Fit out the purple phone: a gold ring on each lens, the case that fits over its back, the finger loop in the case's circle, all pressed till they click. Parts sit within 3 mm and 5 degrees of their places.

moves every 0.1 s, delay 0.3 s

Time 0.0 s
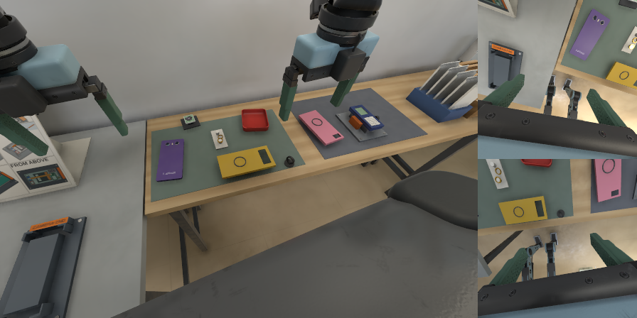C554 R536559325500600500594500535110e605489293 L436557302501600500593499536110e385513245

hold
B501499495
B503495482
B506490465
B508486450
B510483440
B510482435
B510482435
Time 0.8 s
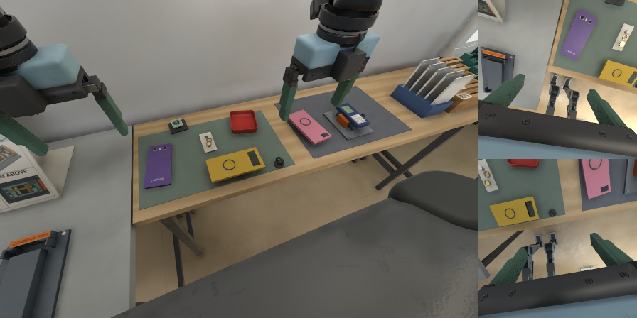C554 R536559325500600500594500535110e603489294 L436557302501600500593499536110e384513243

B509483441
B508486451
B505491466
B503496483
hold
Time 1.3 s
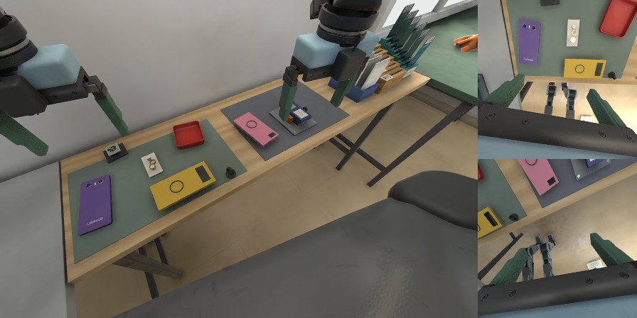C554 R536559325500600500594500535110e602489293 L436557302501600500593499536110e383513242

hold
hold
hold
L499507503500500500460
L497517507500499500460
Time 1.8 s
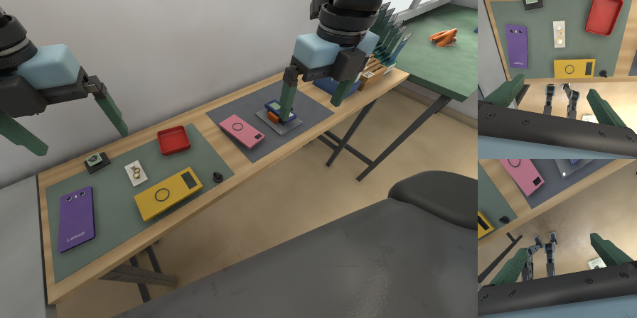C554 R536559325500600500594500535110e605489293 L436557302501600500593499536110e385513246

L495528512500498500460
L493536516500498500460
L492543518500499500460
L492546519500499500468e502521510
L493548520500498500500e503522510
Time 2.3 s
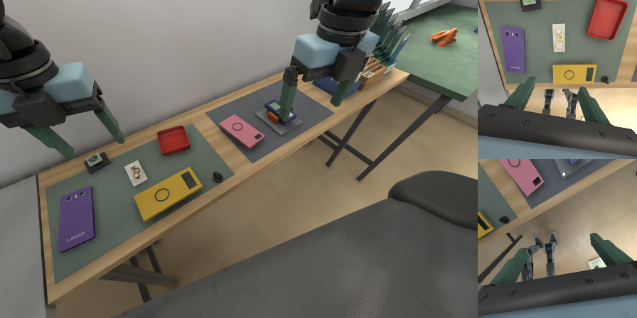C554 R536559325500600500594500535110e605489293 L434566305501600500592499538067e385516247

L493549519e504521509
L494546514501499500500e504522509
L496537510501499500500
L497527506501498500500
L499517502
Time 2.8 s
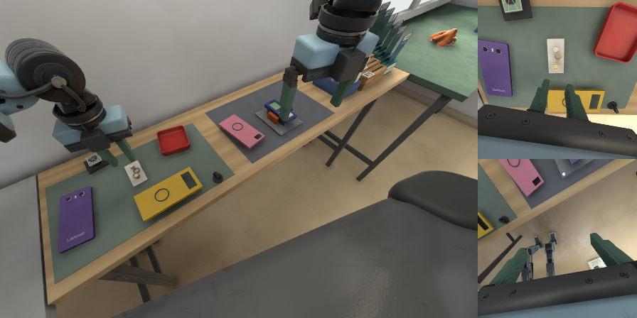C554 R536559325500600500594500535110e605488293 L430592315501600499591500540028e386528253

L500508500
L500502500
hold
hold
L497507498
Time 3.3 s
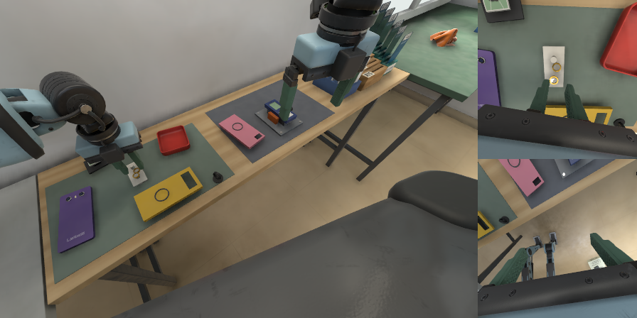C554 R536559325500600500594500535110e605489293 L429603317500600500591499542028e387535254

L496514497
L497515498499500500500
L499511499
L500507500
L500504500
L500502500
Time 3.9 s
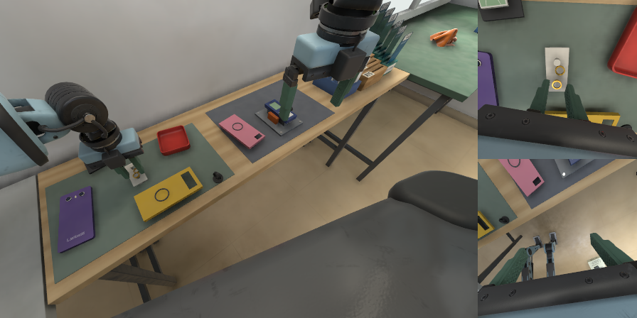C554 R536559325500600500594500535110e605489293 L428608316500600500591500542028e386538254

hold
hold
hold
L500500500500500500472
hold
hold
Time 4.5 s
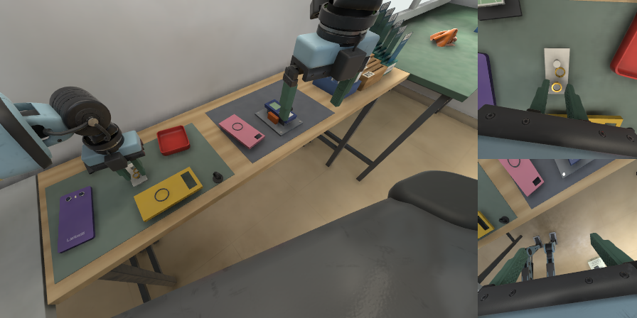C554 R536559325500600500594500535110e605489293 L428609316500600500591500542028e386539254

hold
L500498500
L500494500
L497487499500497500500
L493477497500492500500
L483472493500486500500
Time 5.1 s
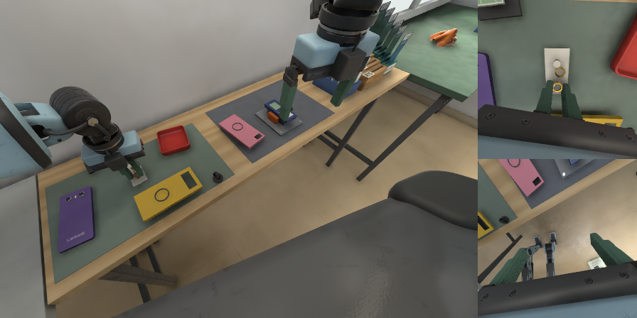C554 R536559325500600500594500535110e605489293 L428609316500600500591500542016e387539254

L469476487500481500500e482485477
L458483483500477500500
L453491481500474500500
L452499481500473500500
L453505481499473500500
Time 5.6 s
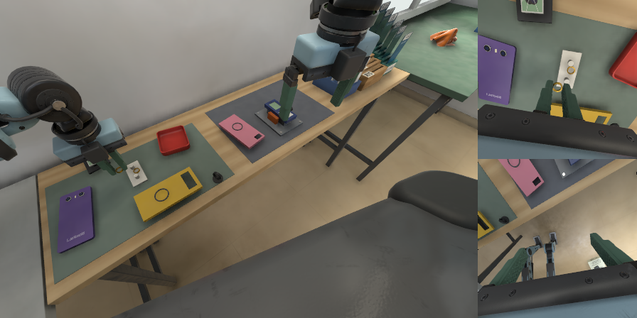C554 R536559325500600500594500535110e605489293 L420598313500600500581500559017e381533248

L458511483499474500500
L466518487500475501500e491505482
L478521492500480501500
L489518496500486500500
L496512498500491500500
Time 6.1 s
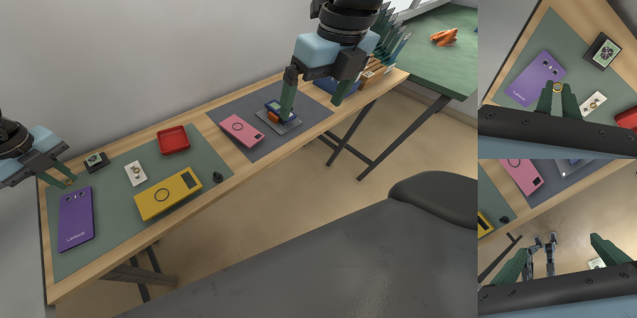C554 R536559325500600500594500535110e605489293 L395598303501600500542500591016e371534231

hold
hold
hold
L500505498
L500511496
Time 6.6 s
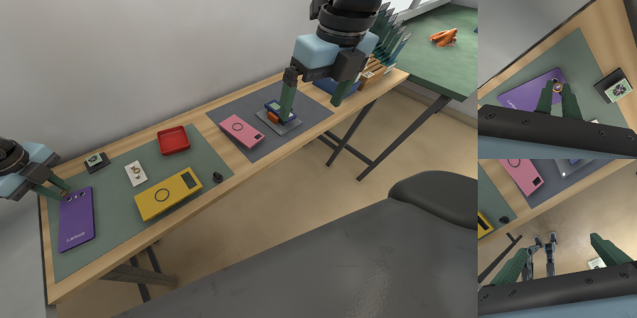C554 R536559325500600500594500535110e605489293 L389606300500600500519500598016e369536228

L500512497
L500508499
L500507500
L500507500
L500508500
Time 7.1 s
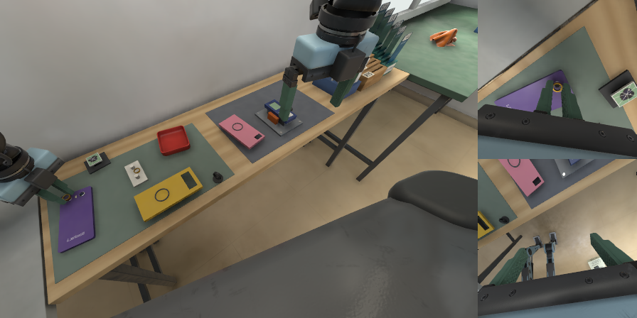C554 R536559325500600500594500535110e605489293 L389610299500600500519500598016e369538228

L500510500
L500511500
hold
L500506500
L500501500
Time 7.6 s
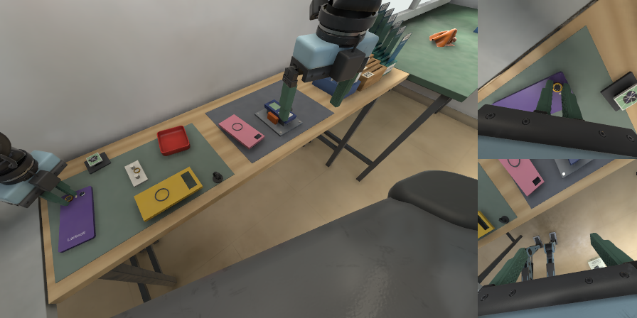C554 R535559325500600500594500535110e604489293 L389612300500600500519500598016e369539228

L500500500
hold
hold
L500500501500500500510
hold
hold
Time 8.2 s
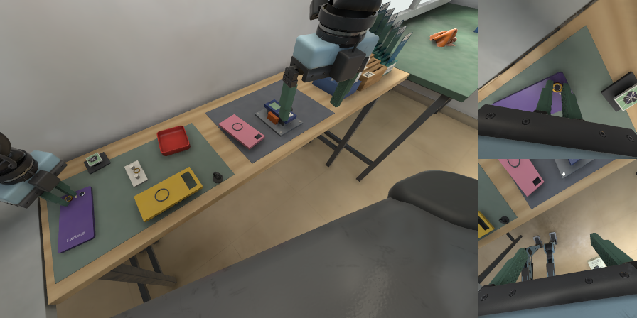C554 R536559325500600500594500535110e605489293 L389612299500600500519500598016e369539228

hold
L500497500
L500492499
L502483501500501500500
L506474504500504500500
L516471509500506500500e505485510
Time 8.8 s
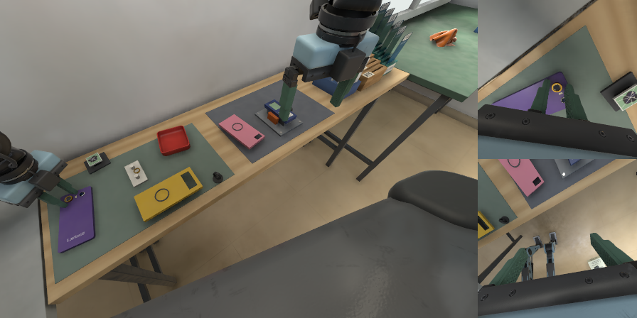C554 R536559325500600500594500535110e605489293 L389611299500600500519500598026e369539228

L529473518500508500500e511485522
L540480524499509500500e517488532
L545490527500509500500
L545499528500509500500
L545505528500509500500
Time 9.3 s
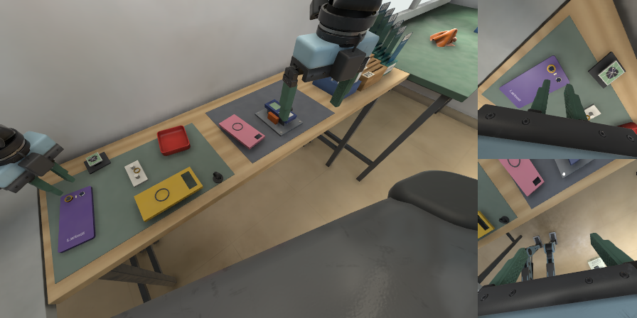C554 R536559325500600500594500535110e605489293 L396599304500600500527500596026e371533232

L540512525500509500500
L532521520501509500500
L521523513501508500500
L510519506500506500500
L502511502500504500500
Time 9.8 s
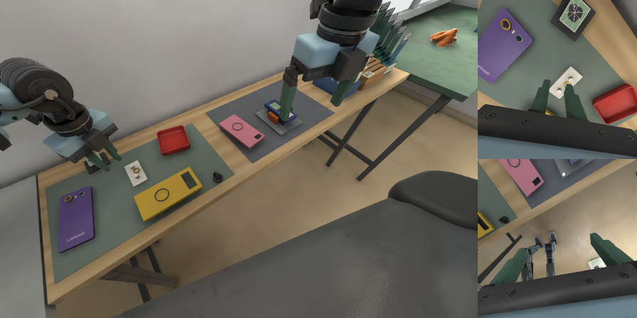C554 R536559325500600500594500535110e604488293 L420598318500600499544501590026e384533252

L500505500
L500501500501501499500
hold
L500500500500500500500
L500502499
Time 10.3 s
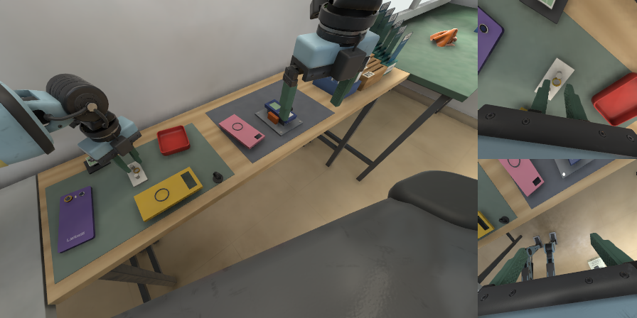C554 R536559325500600500594500535110e605489293 L425607322500600500552501585026e389537257

L500507499
L500510499
L500511500
L500509500
L500506500
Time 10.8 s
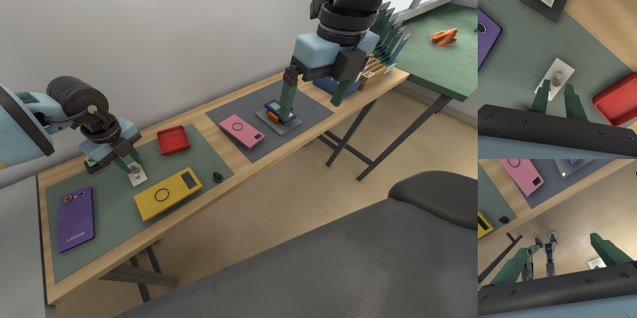C554 R536559325500600500594500535110e605489293 L425608322500600500553500585026e389538256

L500503500
hold
hold
hold
L500500500500500500474
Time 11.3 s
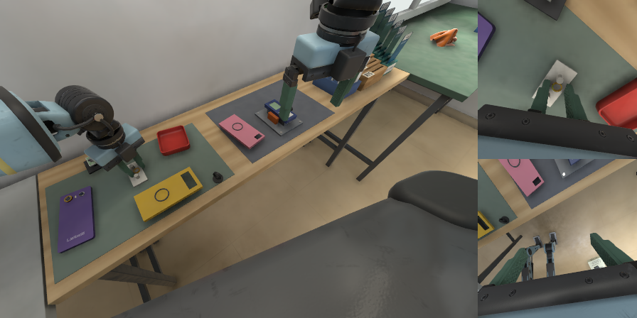C554 R536559325500600500594500535110e605489293 L425612322500600500553500585026e389540257

hold
hold
hold
L500497500
L500490500e500491500
L498482499500498500500
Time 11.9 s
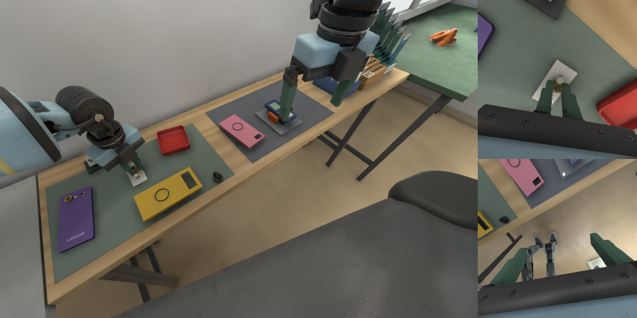C554 R536559325500600500594500535110e605489293 L425612322500600500553500585016e389540257

L496475498500495500500
L489472493500493500500
L478473485500491500500
L468479479499490500500
L463488477499490500500
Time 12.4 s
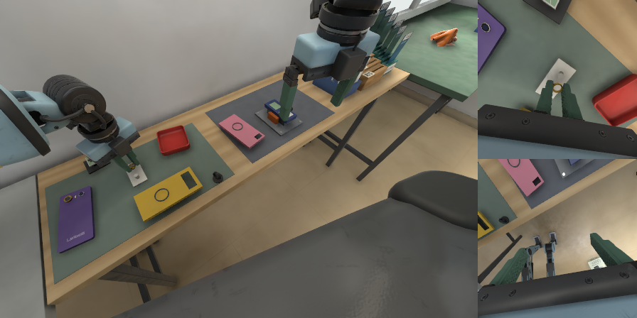C554 R536559325500600500594500535110e605489293 L425605321500600500550500587016e388536256

L461498476500490500500
L461505476500489500500e479499467
L466512478499489500500
L475519484499490500500
L484522490500491500500
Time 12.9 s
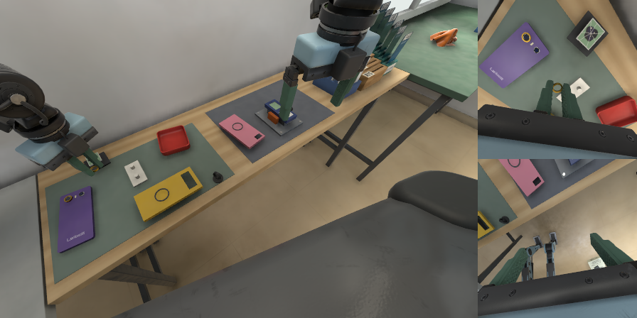C554 R536559325500600500594500535110e605489293 L408596311500600500533500594016e377532241

L492517496500493501500
L497510499500495501500
L500504500
hold
hold
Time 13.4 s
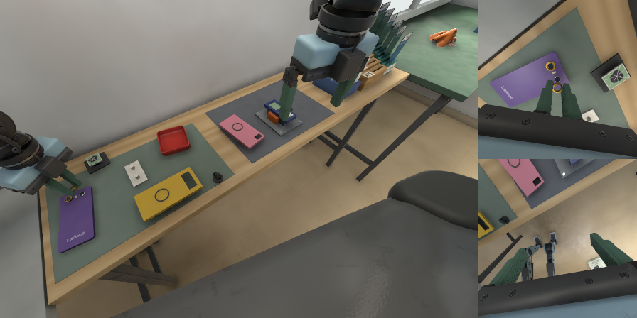C554 R536559325500600500594500535110e605489293 L396605303500600499516501599016e371535232

L501506500
L501511500500500499500
L501511500
L500508501
L500507500
